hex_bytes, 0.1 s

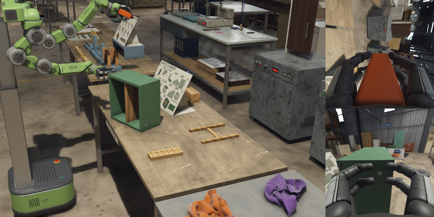R -331 707 2243, 71 -1 -71, -71 -1 -71, 24, tips 18 -20 131, 18 20 131, -18 20 130, -18 -20 131. L -267 431 2888, 82 46 34, 41 -89 20, 34, tips 19 26 146, 18 -24 146, -18 -25 146, -18 26 146. Base. Camera 988, 0 39 92, 100 0 0

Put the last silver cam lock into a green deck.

8038037F5800800800D00800800800800800800800800800800800800800800800800800800D8A800800800800800800800800800800800800800800800
